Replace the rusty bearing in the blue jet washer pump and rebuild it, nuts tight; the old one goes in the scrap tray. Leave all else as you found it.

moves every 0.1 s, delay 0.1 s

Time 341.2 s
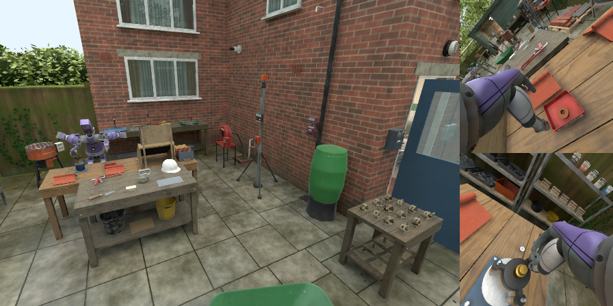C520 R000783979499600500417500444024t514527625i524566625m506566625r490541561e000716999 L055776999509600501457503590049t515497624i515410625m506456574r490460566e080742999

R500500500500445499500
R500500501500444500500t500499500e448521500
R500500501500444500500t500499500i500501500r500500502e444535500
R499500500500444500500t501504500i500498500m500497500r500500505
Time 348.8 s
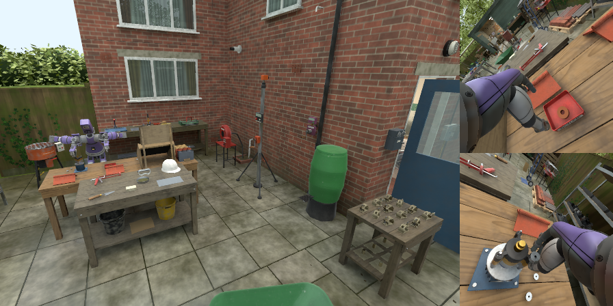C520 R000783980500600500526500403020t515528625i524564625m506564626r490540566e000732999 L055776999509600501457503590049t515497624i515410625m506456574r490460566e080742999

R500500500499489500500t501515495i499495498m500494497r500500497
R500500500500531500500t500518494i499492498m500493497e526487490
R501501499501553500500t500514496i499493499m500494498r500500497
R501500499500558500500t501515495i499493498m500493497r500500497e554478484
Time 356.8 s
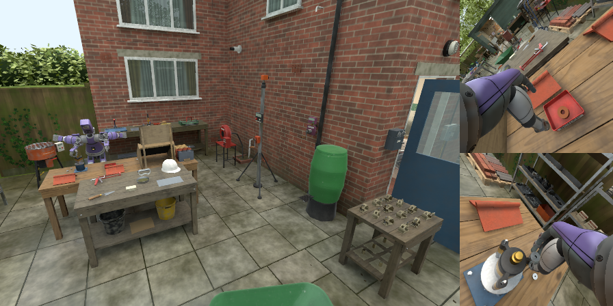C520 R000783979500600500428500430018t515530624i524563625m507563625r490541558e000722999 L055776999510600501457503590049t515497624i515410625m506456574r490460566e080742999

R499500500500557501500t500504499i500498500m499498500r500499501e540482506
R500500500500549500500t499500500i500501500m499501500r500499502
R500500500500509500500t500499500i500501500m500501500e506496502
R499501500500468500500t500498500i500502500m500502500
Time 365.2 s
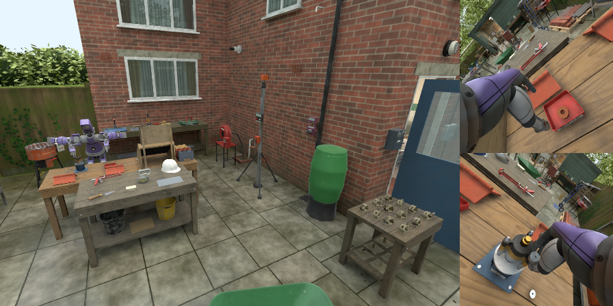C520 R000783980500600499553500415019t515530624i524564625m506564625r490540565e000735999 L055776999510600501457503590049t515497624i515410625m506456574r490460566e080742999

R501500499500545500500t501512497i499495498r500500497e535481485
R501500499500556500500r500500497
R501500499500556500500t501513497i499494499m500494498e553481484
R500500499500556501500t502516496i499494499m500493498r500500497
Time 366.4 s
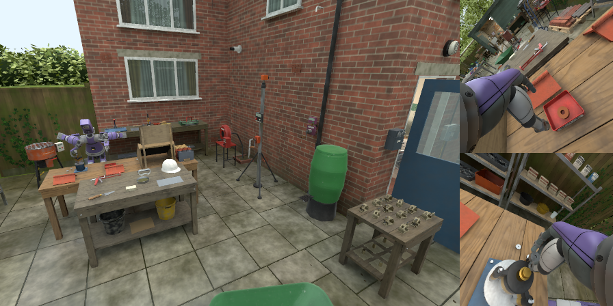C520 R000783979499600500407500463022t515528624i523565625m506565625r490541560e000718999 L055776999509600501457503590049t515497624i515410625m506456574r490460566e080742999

R499500500500444500500t500501500i500498500m501499500r500499507
R500500500500444499500t500501500i500496500m501499500
R500500501500443499500r500500505e449515504
R500500501500443500500t500502500i500501500m500499500e444528504
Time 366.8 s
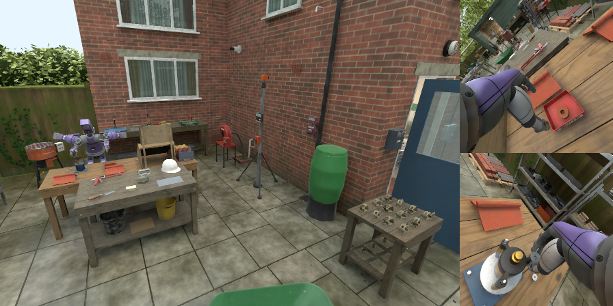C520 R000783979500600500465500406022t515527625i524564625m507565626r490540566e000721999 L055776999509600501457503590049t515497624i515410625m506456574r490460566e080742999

R500500500500451500500t501509498i500498499m499496498r500501499
R499500500500490500500t501515496i499494498m499493497r500500497
R500500500500532500500t501518495i499492498m500492497
R501500499500553500500r500500497e550485490
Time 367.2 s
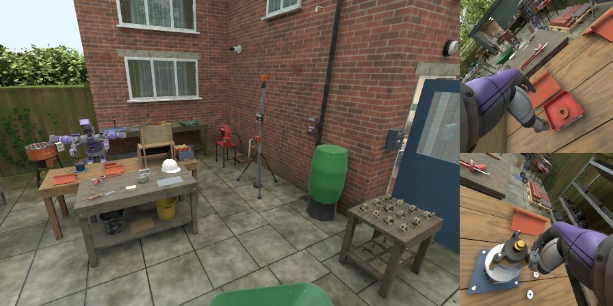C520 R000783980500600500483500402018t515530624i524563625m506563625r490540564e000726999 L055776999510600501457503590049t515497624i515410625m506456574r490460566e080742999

R500500499500557500500i499492498m500493498r500500497
R500500500500556500500i499493498r500500497e548487497
R500500500500557501500t502513496i499495498m500494498e544486501
R500500500500558501500t501504499i499498499m500498499r500500501e540486504
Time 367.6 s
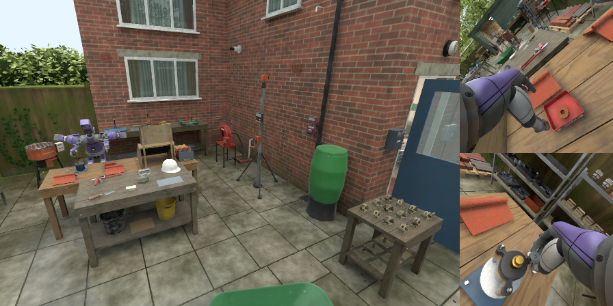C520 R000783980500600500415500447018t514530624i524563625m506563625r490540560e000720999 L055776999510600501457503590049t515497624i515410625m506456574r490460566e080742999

R500500500500549501500t500499500i500501500m500501500r500500502e531487506
R500500500500514500500t500499500i500501500m500501500
R500500500500474500500t501498500i500502500m500502500e490490505
R499500500500456500500t501498500i500503500m500502500e476496502
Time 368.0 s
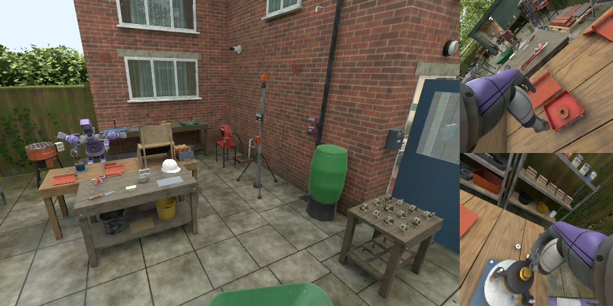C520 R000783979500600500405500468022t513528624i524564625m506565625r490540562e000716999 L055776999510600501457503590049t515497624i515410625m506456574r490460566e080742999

R499500500500452500500t500497500i500503500m500503500
R500500500500453499500t500497500
R500500500500453499500t501504500i500498500m500497500r500500504e460510501
R500500501500452500500t501506500i500496500m500495500e455522499
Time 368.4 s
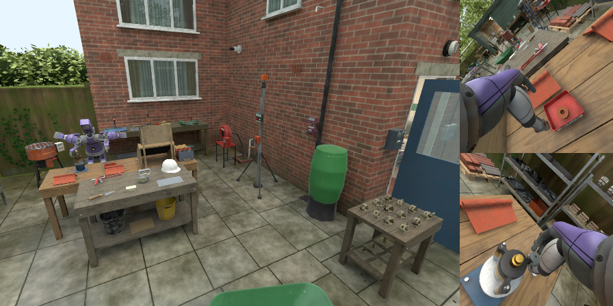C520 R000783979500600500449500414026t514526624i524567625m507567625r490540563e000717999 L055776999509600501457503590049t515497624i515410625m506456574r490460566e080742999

R500500501500453500500m500495500e452533499
R500500500500454500500t501500500i500496500m500498500
R500500499500459500500t500503499i499500500m500498499
R500500500500491500500t500510497i499498499m500496498r500500498
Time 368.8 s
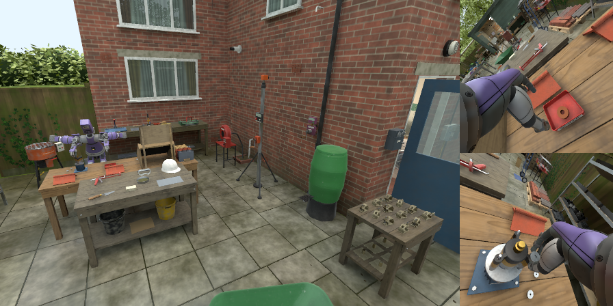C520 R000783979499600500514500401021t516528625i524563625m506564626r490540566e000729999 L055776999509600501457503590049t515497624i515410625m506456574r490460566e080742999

R500500500500527500500t500517495i499495498m500493497r500500497
R501500500500545500500t499513497i499495499m500495498
R500500499500548500500i499496499m499494498r500500497e545485491
R499500499500549500500t503513496i499496499m499493497r500500497
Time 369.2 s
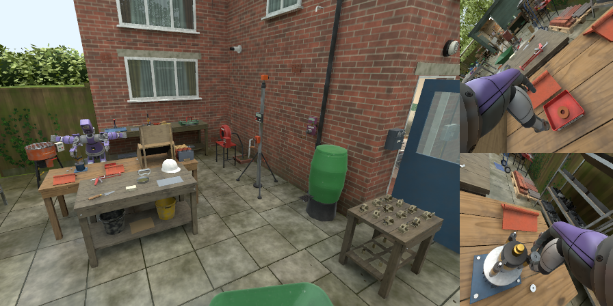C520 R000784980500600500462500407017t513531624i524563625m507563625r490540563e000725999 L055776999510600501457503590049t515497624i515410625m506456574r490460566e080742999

R499500500500547501500t503510497m499495498e540491496
R499500500500547501500t503512497m500495498r500500497e538487501
R500500500500548501500t502510497m500496498e536485504
R500499500500547500500t500504499i500499499m500498499r500500501e531487505
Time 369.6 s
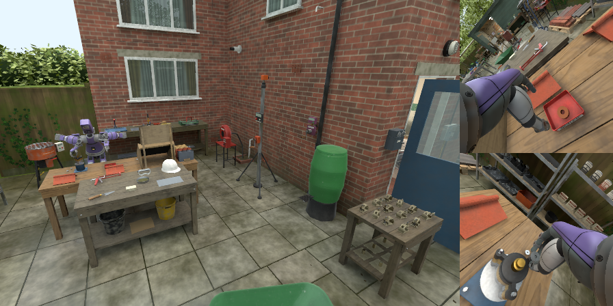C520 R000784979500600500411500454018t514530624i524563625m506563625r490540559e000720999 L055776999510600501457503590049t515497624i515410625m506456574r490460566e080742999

R499499500500544500500t499500500i500501500m500499500e525490505
R499500500500528500500t500499500i500501500m500501500
R500500500500510500500t501499500i500502501m500501500
Rt502499500i500503500m500502500
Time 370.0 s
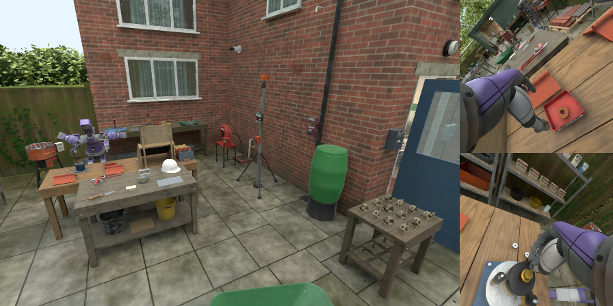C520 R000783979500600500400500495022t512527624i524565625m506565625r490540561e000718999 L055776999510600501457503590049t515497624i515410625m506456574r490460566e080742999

Rt502498500i500503500m500503500
hold
R500500500500496500500
R500500500500477500500
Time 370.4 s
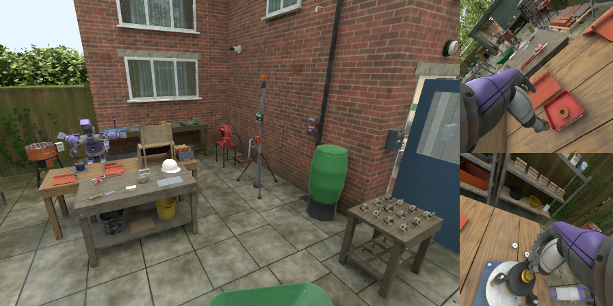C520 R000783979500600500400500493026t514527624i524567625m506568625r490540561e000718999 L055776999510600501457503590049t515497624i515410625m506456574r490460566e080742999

R500500500500456500500t502500500i500498500m500497500r500500505e482491504
R500500500499445500500i500496500m500495500
R500500501500444500500m500495500
R500500501500444500500i500496500m500495500e455509501
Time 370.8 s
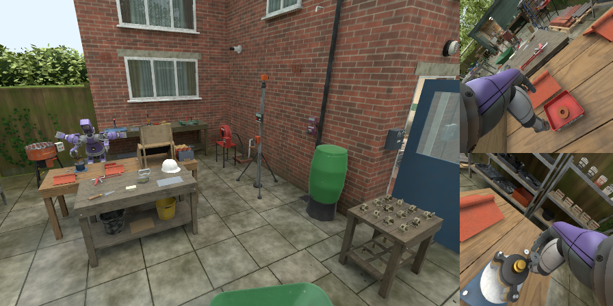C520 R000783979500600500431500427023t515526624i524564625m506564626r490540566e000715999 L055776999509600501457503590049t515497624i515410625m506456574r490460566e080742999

R500500500500453500500i500501500m500499500e458507504
R500500500500490500500t500509498i499497499m500496498r500500499
R501500500500532500500t501517495i498493497m500493496r500500497
R502500499500552500500t502522493i498490497m500491495e543497495
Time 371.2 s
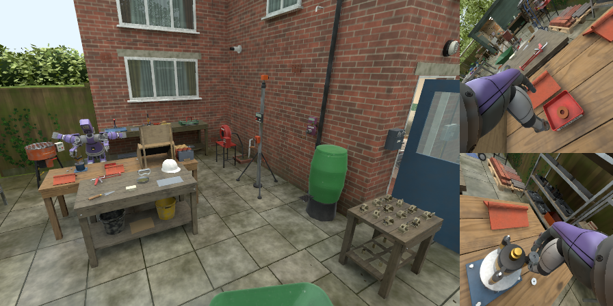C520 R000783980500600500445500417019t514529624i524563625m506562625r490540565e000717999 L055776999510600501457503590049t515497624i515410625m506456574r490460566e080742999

R501500499500557500500t503515496i499493498m500493497
R500500500500557500500t503504499i500499500m500497499r500500501
R500499500500552501500t503498500i500502500m499500500r500500502e530500500
R501499500500514501500t504497500i500503500m500501500e512489506
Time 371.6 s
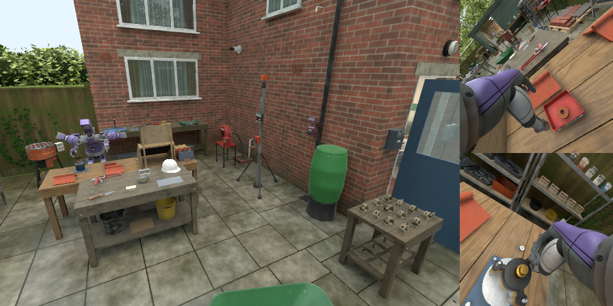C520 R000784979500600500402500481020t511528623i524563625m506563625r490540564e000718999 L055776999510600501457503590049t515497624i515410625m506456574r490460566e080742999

R501499500500475500500t503497500i500503500m500501500
R499500501500455500500i500503500m500501499
R499500500500451500500t501502501i500500501m501500500r500500501
R500501500500450500500t501503501i500498501m500501500e461508499
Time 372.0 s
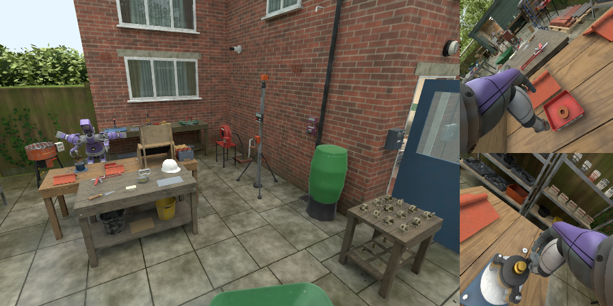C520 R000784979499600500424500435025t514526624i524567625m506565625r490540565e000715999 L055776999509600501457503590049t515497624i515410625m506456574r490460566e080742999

R501500500500451500500t501504501i500497501e456518497
R500500500500452500500t500505500i500495500e452525498
R499500500500459500500t500501500i500499500e457530499
R499500500500492500500t500509498i499496499m500496499r500500499
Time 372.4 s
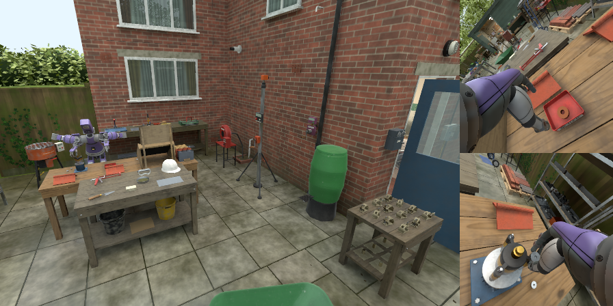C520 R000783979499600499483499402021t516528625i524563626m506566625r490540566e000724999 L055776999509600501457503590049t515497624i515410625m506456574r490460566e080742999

R499501500500528500500t500518494i499492497m500492497r500500497e524497494
R501500500500546500500t501520493i498490497m500491497
R500500499500549500500t502516495i499493497m500494498r500500497e541493495
R499500499500549500500t505514496r500500497e538488500
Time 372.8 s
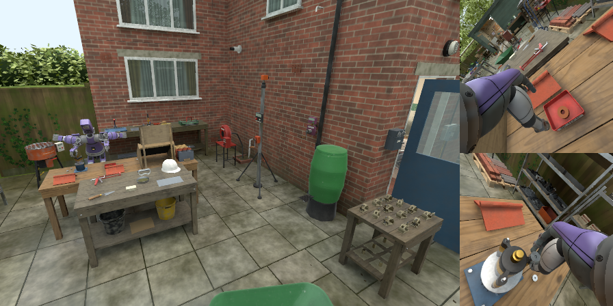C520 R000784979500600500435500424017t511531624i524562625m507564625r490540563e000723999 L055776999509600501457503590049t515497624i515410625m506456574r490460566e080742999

R498500500500549500500t508514496i499495498m499493497e536484504
R499500500500549501500t509517495i498494498m499492497r500500497e531489504
R499499500500546500500t510519494i498492498m499491497e526494503
R499500500500530500500t511521493i498491497m499490496r500501497
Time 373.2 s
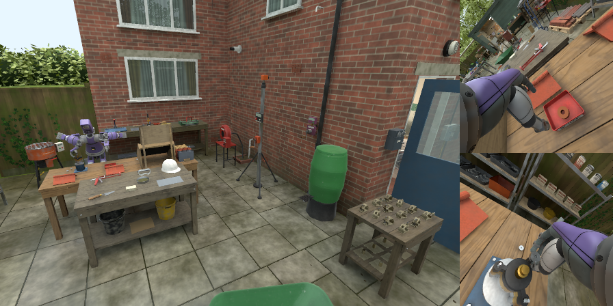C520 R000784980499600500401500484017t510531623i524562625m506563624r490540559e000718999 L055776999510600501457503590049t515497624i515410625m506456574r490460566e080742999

Rt512521493m500492497
R500500499500502500500t513521493i497490497r500501498
Rt514521493
Rt511516496i498492498m500495498
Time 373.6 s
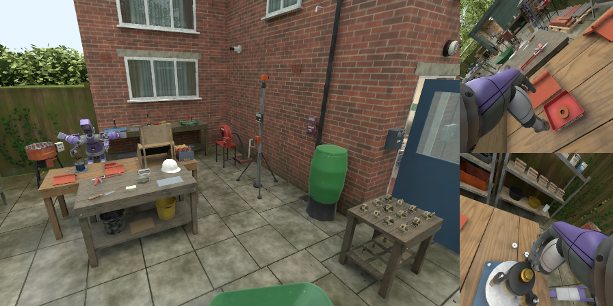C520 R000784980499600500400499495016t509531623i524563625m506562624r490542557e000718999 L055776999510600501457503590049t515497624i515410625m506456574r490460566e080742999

Rt504505499i500497499m500498499
Rt500499500i501500500m499500500r500500501
Rt500499500i500501500m500501500
R500498499500499500500t501498500i500502500m500502500
R499491498500497500500t502498500i500503500m500502500
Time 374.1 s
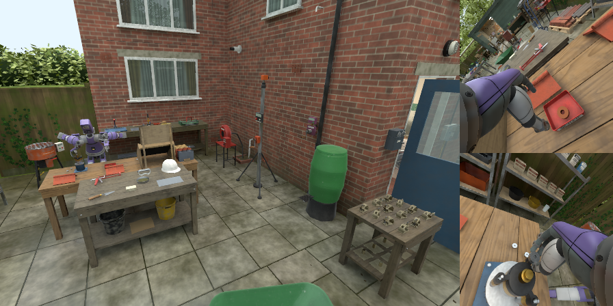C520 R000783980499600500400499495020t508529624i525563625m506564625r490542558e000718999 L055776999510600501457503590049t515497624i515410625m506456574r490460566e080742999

R495484494500493500500i500502500
R484486483500479499500t503495500i500505500m500505500r500499502
R474495473500465499500t504495500i499505500r500499505e461496503
R471507477500458500500t504496501m500504501r500499506e453501504
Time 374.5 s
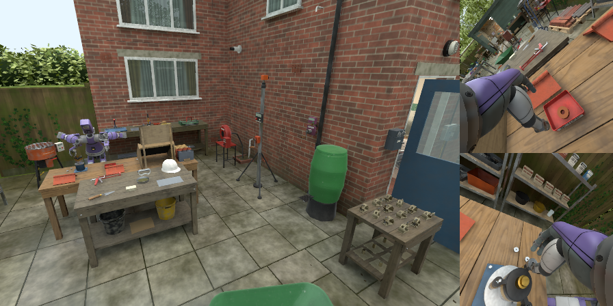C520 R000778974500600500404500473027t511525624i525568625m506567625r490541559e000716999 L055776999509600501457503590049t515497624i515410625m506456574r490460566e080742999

R473518488500456500500m500502501r500499505e446513503
R477530503500455500500t502500500r500500503e442530501
R480538514499455500500t501500500m500501500r500500502e440539504
R482543520500455500500t501500500e439545510
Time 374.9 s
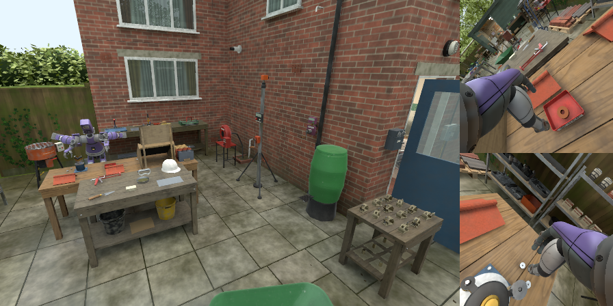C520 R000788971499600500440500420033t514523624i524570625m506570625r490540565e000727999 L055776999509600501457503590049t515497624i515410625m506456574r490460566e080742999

R482542521500456500500e442545519
R482543523500455499500e440545530
R483542523500456499500e444543538
R483540521500459500500
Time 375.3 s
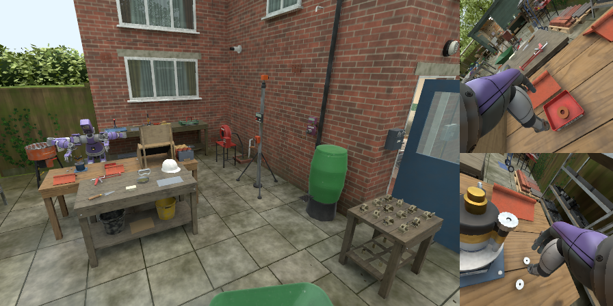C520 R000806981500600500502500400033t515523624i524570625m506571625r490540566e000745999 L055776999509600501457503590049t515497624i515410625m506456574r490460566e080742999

R485536517500464500500
R491529511500477499500
R495521505500489499500
R498511501500496500500
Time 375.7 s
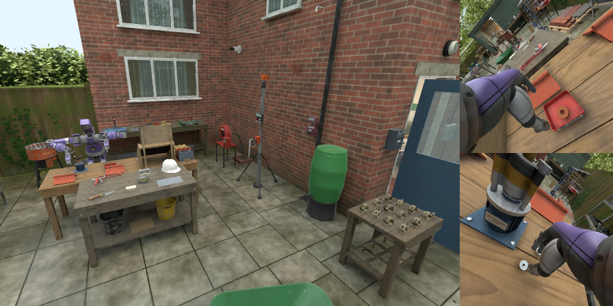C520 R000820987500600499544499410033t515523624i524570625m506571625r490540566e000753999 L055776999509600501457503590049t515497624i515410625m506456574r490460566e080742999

hold
hold
hold
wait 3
R501507500
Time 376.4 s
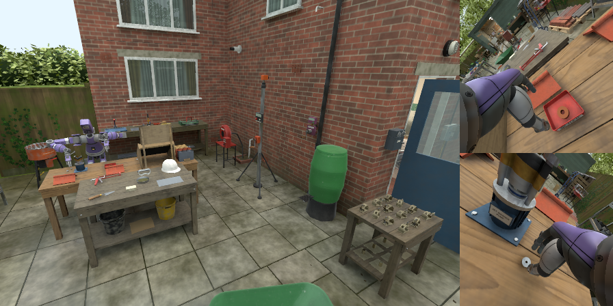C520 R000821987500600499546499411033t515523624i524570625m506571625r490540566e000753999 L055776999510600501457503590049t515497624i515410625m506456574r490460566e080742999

R501514500
R500520500
R500521500
R500519501
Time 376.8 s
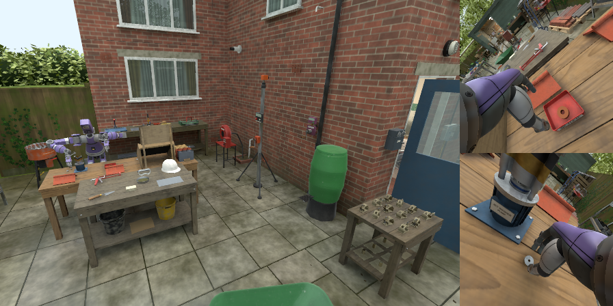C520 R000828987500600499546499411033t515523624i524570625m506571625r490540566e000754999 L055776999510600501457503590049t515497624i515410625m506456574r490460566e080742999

R501514501t500503500i500497500m500497500e503506497
R500508500t500508500i500492500m500492500
Rt500512500i500489500m500488500
Rt501503499i499499499m500498499
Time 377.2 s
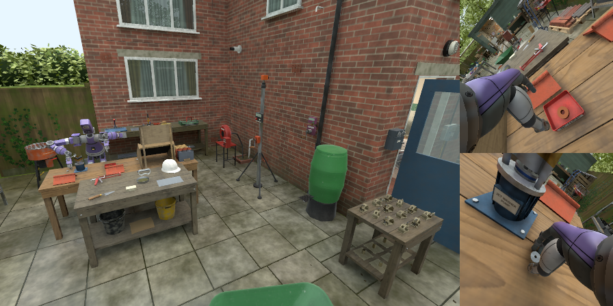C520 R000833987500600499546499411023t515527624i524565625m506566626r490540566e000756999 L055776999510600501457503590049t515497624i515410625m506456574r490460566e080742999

Rt501507498i499498499m500498498r500500498
Rt502513496i499496498m500496497r500500497
hold
R500498500500499500500t501512497i499493498m500494498r500500497
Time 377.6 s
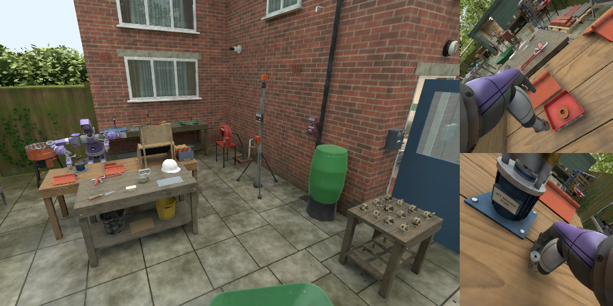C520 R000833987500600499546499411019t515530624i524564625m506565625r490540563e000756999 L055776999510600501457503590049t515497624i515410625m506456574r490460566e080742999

R501488500500497500500m500493498r500500497
R502477500500493500500
R504468500501480500500r500500497
R508461500501468500500
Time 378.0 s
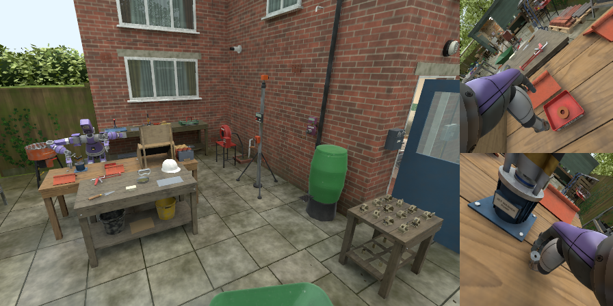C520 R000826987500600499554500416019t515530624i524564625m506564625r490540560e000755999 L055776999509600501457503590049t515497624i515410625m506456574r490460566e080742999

R510457499500461500500r500501497
R510456499500459500500
R510456500500458500500
R511454500500455499500t500512497r499501499
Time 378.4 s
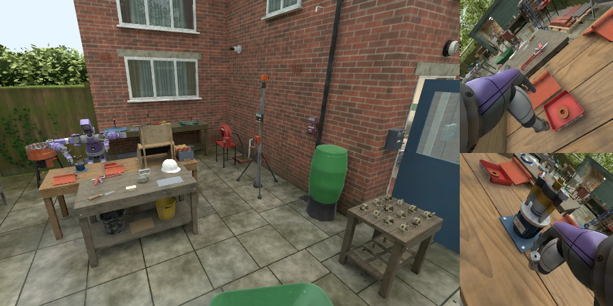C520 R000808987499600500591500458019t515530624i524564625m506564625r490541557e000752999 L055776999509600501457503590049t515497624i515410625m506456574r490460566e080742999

R513451500500452499500
R513449500501451500500e529478468
R513448500501450500500i499494499r500501499e537473464
R513448500500450500500e542472465
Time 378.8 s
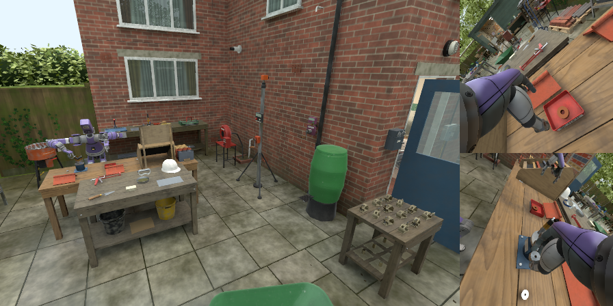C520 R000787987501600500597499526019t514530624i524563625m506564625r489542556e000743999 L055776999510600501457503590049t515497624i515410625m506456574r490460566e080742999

R517456500500451501500e550475465
R528473500500451501500e562481463
R541491500500450501500e573486465
R548503501500451502500e582491470
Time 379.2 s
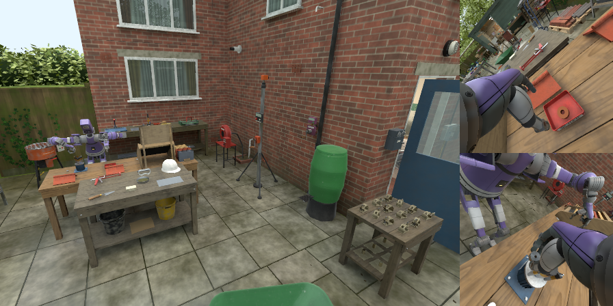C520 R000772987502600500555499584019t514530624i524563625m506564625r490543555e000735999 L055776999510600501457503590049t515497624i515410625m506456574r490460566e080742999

R550508501500452501500e584496479
R548510501500455500500t502513496
R540511501499462500500
R527513501499475500500
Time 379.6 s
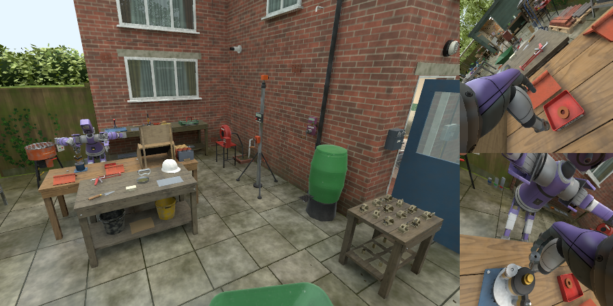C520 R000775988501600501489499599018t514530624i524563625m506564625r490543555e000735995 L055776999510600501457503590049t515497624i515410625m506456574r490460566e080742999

R512512501499488500500
R503507500
hold
hold
